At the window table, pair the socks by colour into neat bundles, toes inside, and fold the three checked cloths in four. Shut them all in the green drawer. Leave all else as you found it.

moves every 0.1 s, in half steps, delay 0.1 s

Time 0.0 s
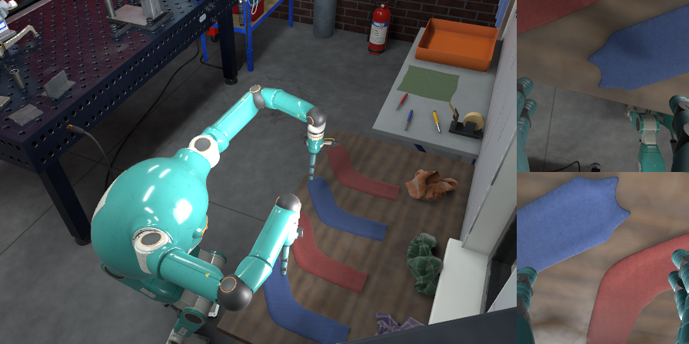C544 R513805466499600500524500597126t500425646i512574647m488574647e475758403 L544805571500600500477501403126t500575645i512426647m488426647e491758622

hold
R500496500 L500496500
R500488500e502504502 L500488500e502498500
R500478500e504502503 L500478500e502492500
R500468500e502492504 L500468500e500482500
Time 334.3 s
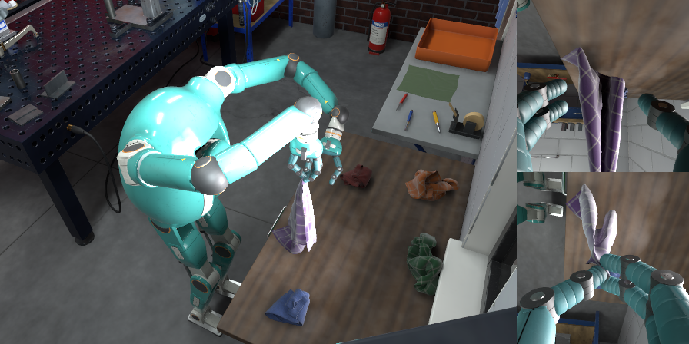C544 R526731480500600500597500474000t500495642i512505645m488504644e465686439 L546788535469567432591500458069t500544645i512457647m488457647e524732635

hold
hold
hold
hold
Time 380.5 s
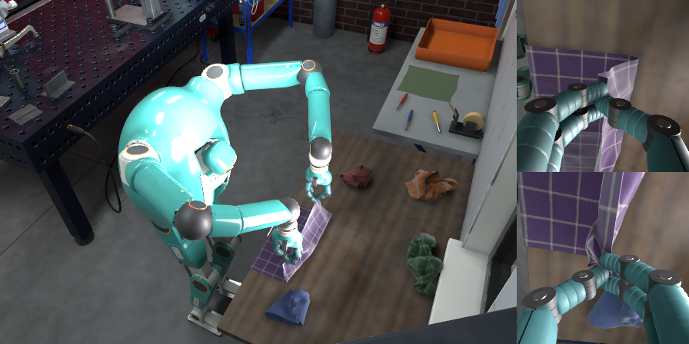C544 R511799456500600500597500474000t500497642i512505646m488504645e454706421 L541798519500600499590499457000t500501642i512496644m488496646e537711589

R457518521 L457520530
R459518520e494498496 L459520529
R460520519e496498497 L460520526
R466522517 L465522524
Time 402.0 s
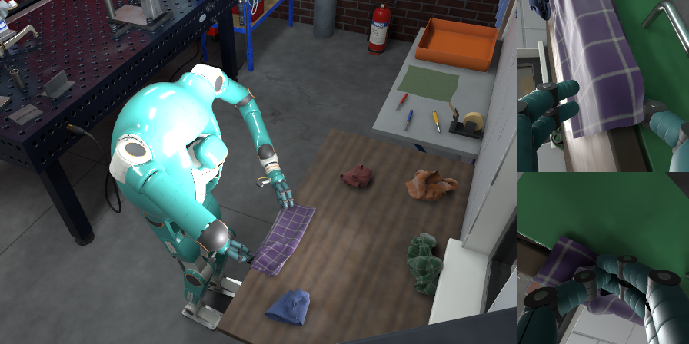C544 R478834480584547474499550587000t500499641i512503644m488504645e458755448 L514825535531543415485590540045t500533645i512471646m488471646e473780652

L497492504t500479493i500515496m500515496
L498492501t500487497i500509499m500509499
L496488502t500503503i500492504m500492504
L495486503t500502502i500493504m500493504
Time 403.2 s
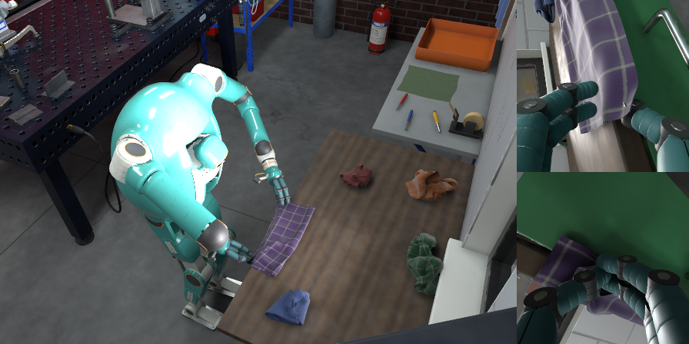C544 R478834480584547474499550587000t500499641i512502644m488504645e457755448 L512822537531543415486591540010t500514644i512488645m488488645e471779655

L499502503t500502501i500499501m500499501
L499502503t500494498i500505499m500505499
L499502503t500483492i500513494m500514494
L499500503t500486493i500511495m500511495
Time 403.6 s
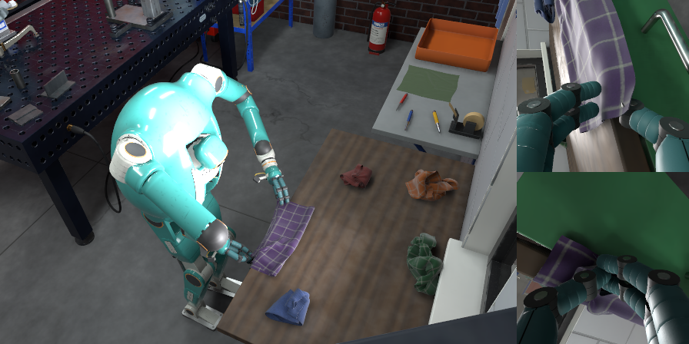C544 R478834480584547474499550587000t500499641i512502644m488504645e458755448 L512822537531542415486591540004t500511643i512491645m488490645e471778656

L499500503t500503502i500498501m500498501
Lt500495498i500505498m500505498
Lt500486493i500512495m500512495
Lt500482490i500515493m500515493
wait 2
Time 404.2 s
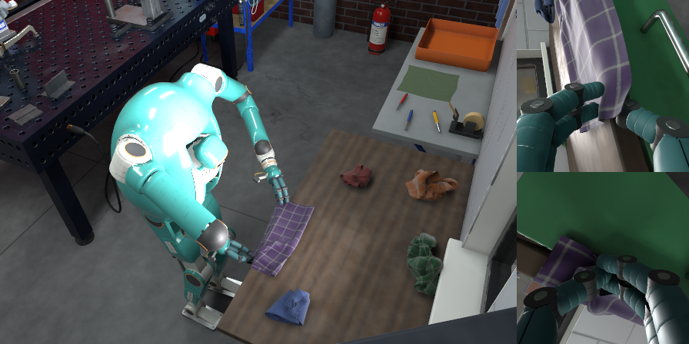C544 R478834480584547474499550587000t500499641i512502644m488504645e458755448 L511822538531542415486591540000t500509643i512494645m488491645e471778656

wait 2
R497494499498496501500e496494491
R494486496495492504500e494488483
R489478496492488506500i500487494e492480475 L498500501
R485474496488484508500e488476470
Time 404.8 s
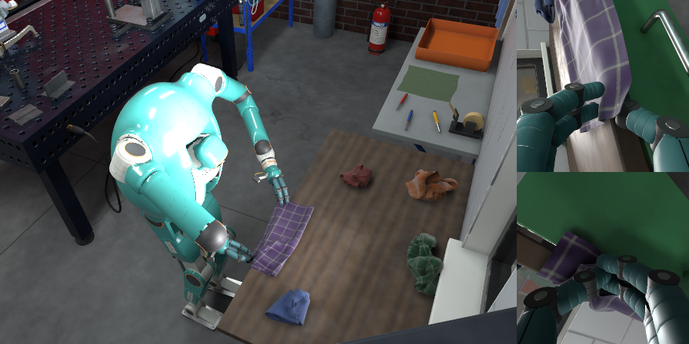C544 R477832480584548477494551586000t500499641i512502644m488504645e457754446 L511822538531543415486591540000t500509643i512494645m488491645e471778656

R485468496488482508500e487472469
R487468495488482508500m500485492e486470467
R489472496486484509500e484470468
R495470494486482509500e485462469
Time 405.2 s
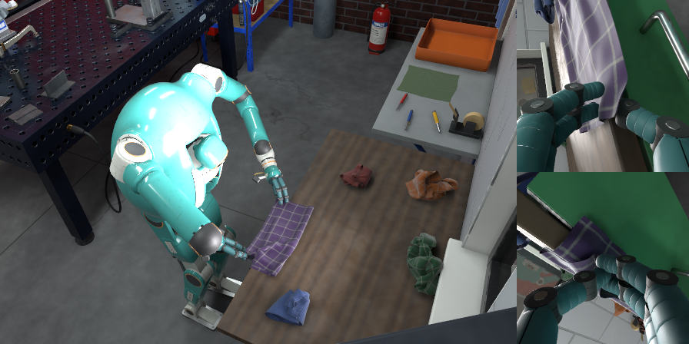C544 R474825479584552483480558579000t500499641i512502644m488504645e454748439 L511822538531543415486591540000t500509643i512494645m488491645e471778656

R503470492486482509500e488456470
R510472489483482511500e488452470 L500502500
R516470488481482511500e487448473
R517470490483482510500t500514492e486446476
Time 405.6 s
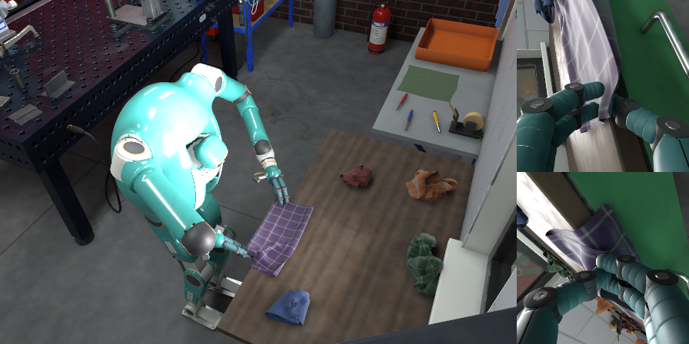C544 R475819477582556488465565568000t500499641i512502644m488504645e451739433 L511822538531542415486591540000t500509643i512494645m488491645e471778656

R517472490483482510500e485448478
R516472488481482511500e483448479
R516472488483482510500t500514492i500487493e481448480
R517470490482482509500e481448483
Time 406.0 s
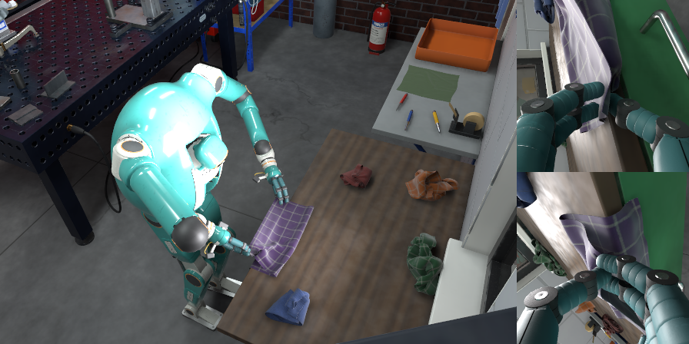C544 R479813475579561491452570553000t500500641i512502644m488504645e448727428 L511822538531542415486591540000t500509643i512494645m488491645e471778656

R517470490480480510500e477448484
R514472489483482510500m500484492e478450486
R514478491486486509500e484460490
R510484493490490507500e488472494
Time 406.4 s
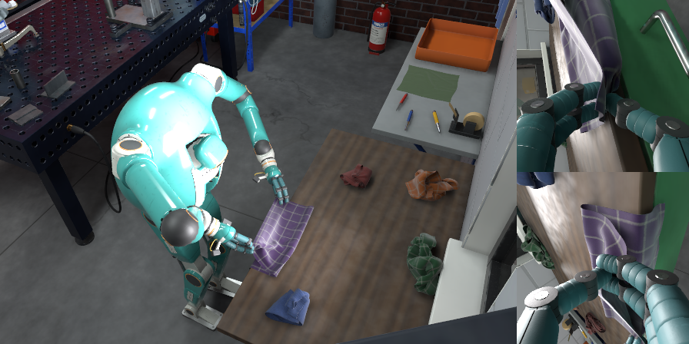C544 R482807473575566493441572536000t500500641i512502644m488504645e444716424 L511822538531542415486591540000t500509643i512494645m488491645e471778656

Re492484497
R500498500498498501500
hold
hold
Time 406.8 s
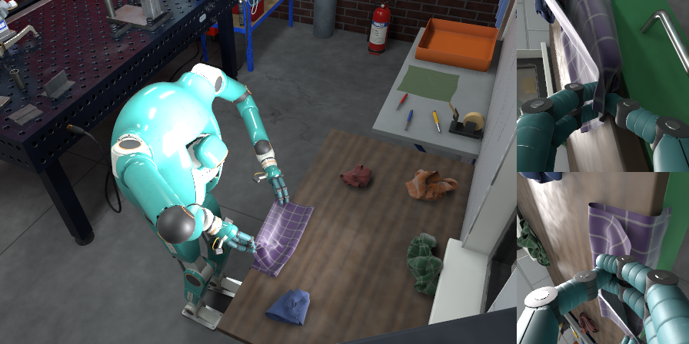C544 R483805472574567494438572531000t500500641i512502644m488504645e442712424 L511822538531542415486591540000t500509643i512493645m488491645e471778656

hold
R507494497499500503500e494492496
R515490495498498505500e488482494
R523484493496496506500e487474495
R530480492495494509500e485468496
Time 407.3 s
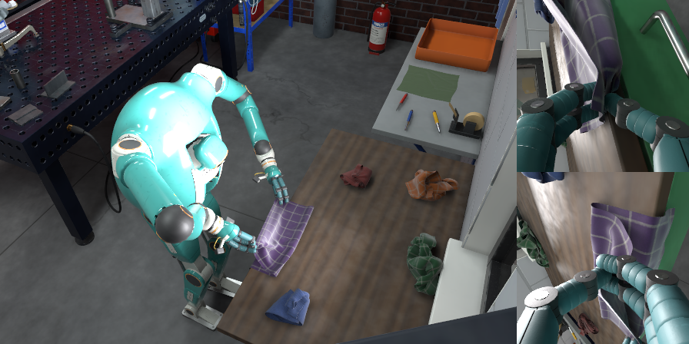C544 R485804472573568494436571530000t500500641i512502644m488504645e441711423 L511822538531542415486591540000t500509643i512493645m488491645e471778656

R533480491496494511500e485466496
R533480491496494511500e486470498
R533480491496494511500e492472502
R536484492496494511500e505468511 Li500515493
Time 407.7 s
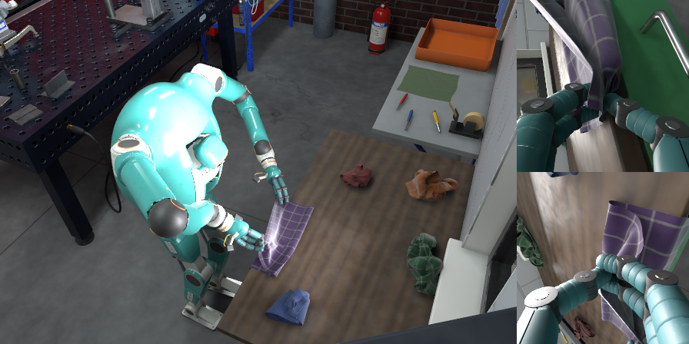C544 R492800470568573494430567525000t500500641i512502644m488504645e438704422 L511822538531542415486591540000t500509643i512493645m488492645e471778656

R537486493496496511500e516464519
R538486495495496509500
R538488495496494511500
R537490493496494511500e517472521
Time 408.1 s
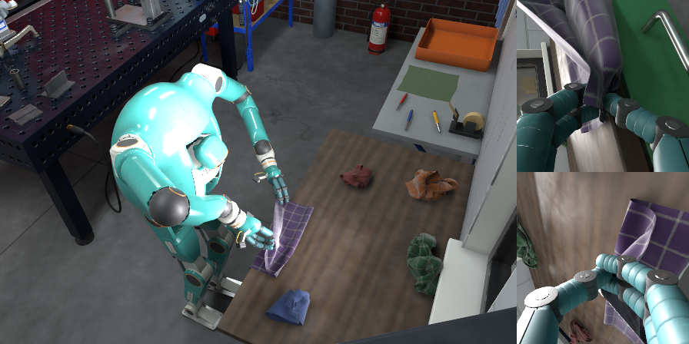C544 R499797469562578495424562520000t500500641i512502644m488504645e441697426 L511822538531542415486591540000t500509643i512493645m488492645e471778656

R531490496497496508500e509482514
R521492497498498505500e506492508
R512494497e503494505
Re503500501
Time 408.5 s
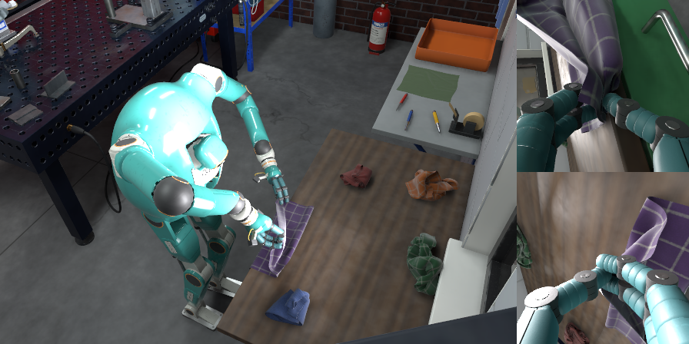C544 R506795469558582496420558516000t500500641i512502644m488504646e443692429 L511822538531542415486591540000t500508643i512492646m488492645e471778656

hold
hold
hold
hold
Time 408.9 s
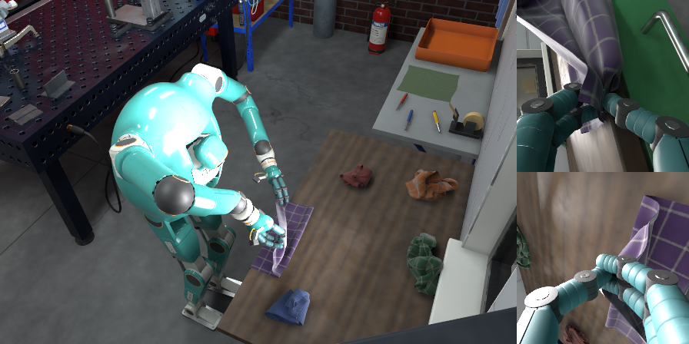C544 R506795469557582496419557516000t500500641i512502644m488504646e444692430 L511822538531542415486591540000t500508643i512492646m488492645e471779656

Rt500515491
hold
hold
R492502497499500498500
R481504498500500496500
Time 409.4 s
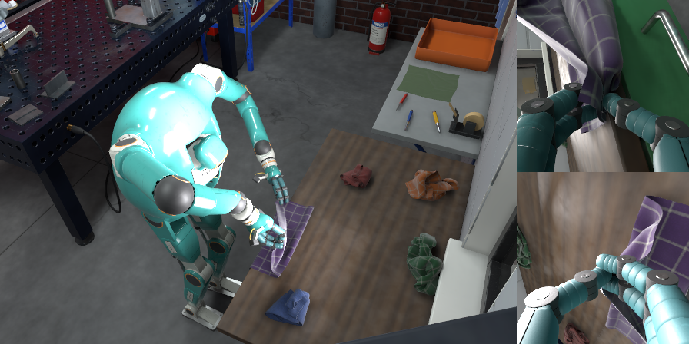C544 R506795469557582496420557516000t500500641i512502644m488504646e444692430 L511822538531542415486591540000t500508643i512492646m488492645e471779656

R470506499500500491500
R464508500499500489500
R460508499501500488500
R460508499501500488500
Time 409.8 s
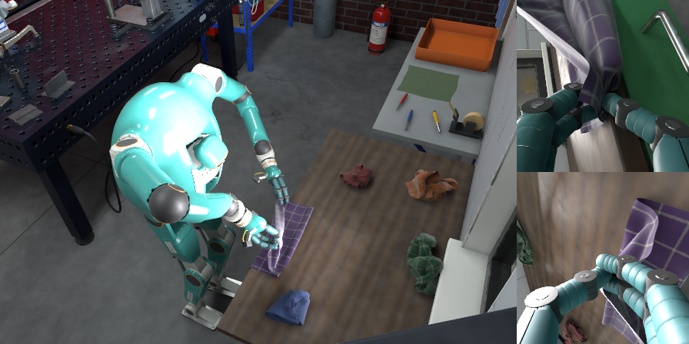C544 R501796469561579496422561515000t500500641i512502644m488504646e440696425 L511822538531542415486591540000t500508643i512492646m488492645e471779656

R462512500501498488500
R463516502500498487500
R463518502500498487500
R464520504499496485500 Lm500515494
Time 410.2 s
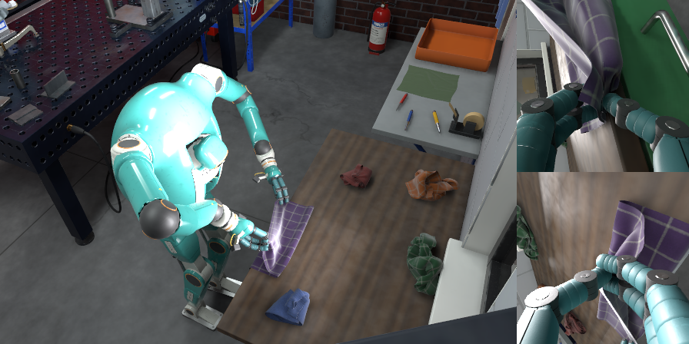C544 R493799469568573497428567515000t500500641i512502644m488504646e434704420 L511822538531542415486591540000t500508643i512492646m488492645e471778656

R464522504499494485500
R464524504502496486500
R467526505502496486500 Lt500482491
R471530505501496484500 Li500516492m500515493
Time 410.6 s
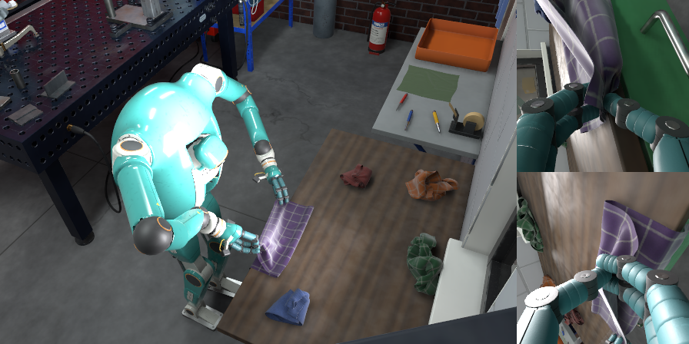C544 R486803470575566500434575513000t500500641i512502644m488504646e428715416 L511822538531542415486591540000t500509643i512493646m488492645e471778656

R475532503501496484500
R477532502503494483500e463558491
R479534501503496483500e456560492
R479536501501498484500e463560498
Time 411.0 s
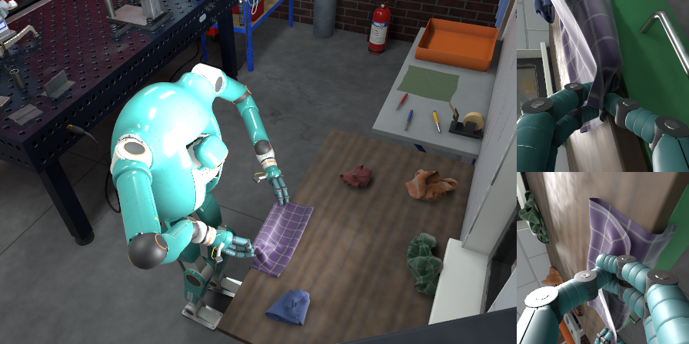C544 R481809471582557503443582511000t500500641i512502644m488504646e422727414 L511822538531543415486591540000t500508643i512493646m488492645e471778656

R483536502501498484500e478556504
R486538502501498484500 Lm500516493
R490530503502500486500
R494520501502500490500
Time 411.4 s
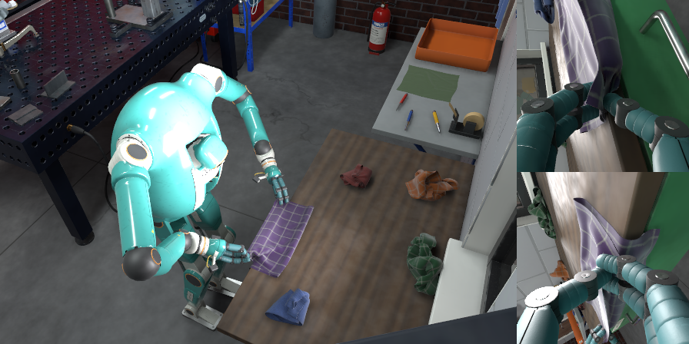C544 R477817471588547505453588511000t500500641i512502644m488504646e416739414 L511822538531543415486590540000t500508643i512493646m488492645e471778656

R496512502500500496500 Lt500481490i500517492
hold
hold
Lm500517492
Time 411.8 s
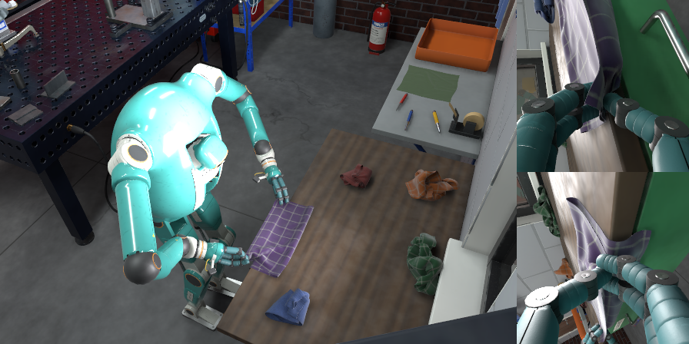C544 R476820472590542505457590512000t500500641i512502644m488504646e416743415 L511822538531542415486591540000t500509644i512493646m488491646e471778656

hold
R500500504504506500500
R500502509510512502500
R501504515515518504500
R500506518518520505500
